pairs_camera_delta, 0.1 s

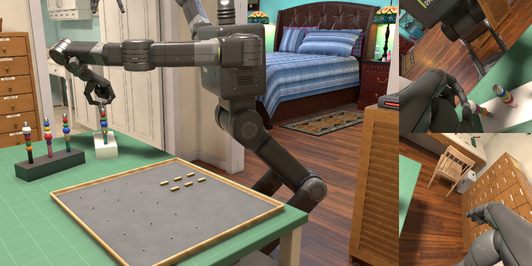R -383 -516 1598, 1 96 28, -97 8 -24, 96, tips 15 -12 123, 21 106 124, 4 106 125, -13 107 122, -28 104 102. L -348 -95 1351, 2 96 29, -91 13 -39, 3, tips 18 -34 106, 19 -58 108, 6 -45 63, -10 -43 56, -22 -42 51. Base. Camera 423, -1 -96 -28

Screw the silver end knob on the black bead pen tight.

R: position x=+0 y=+0 z=+0 rotation rx=+0.0 ry=+0.0 rz=+0.0 | L: position x=-1 y=+1 z=-1 rotation rx=-0.6 ry=-0.3 rz=+0.2 grip=-3 thumb thumb_x=+0 thumb_y=-1 thumb_z=-1 index index_x=+0 index_y=+2 index_z=-1 middle middle_x=+0 middle_y=+0 middle_z=+0 ring ring_x=+0 ring_y=+0 ring_z=+0 little little_x=+1 little_y=+1 little_z=+1 | base forward=+0 left=+0 turn_left=+0.0
